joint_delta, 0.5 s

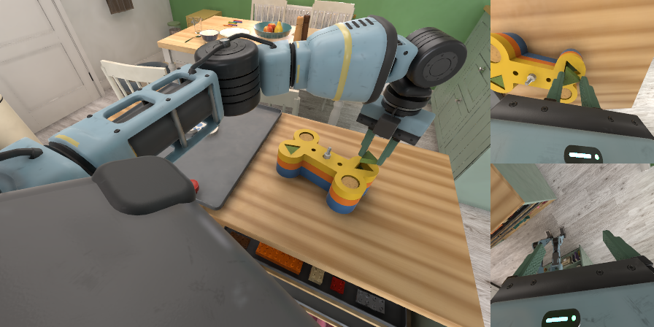R joints 16 132 13 119 129 -72 31, 384 -360 230, 1 0 -100, 0 -100 0, 110. L joints 116 18 -86 65 90 -95 50, 610 119 121, 0 0 -100, 4 -100 0, 30. Torso joints 434. Base. Head 46 46. Camera 156 58 466, 49 50 -72, 72 -70 0

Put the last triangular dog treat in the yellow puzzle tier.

L490502498504492511496498 B500500500
